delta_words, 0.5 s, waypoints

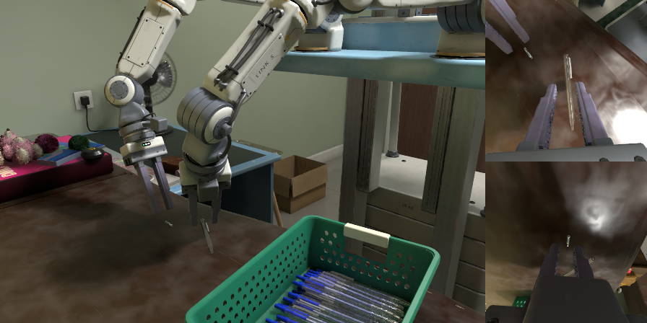R -171 348 731, 30 90 -33, 73 0 68, 20. L -79 342 664, -10 89 44, 97 0 23, 27. Camera 387, -1 33 94, 100 2 0

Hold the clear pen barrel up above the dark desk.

R down 1 tipaway 0 L down 6 away 1 tipaway 0
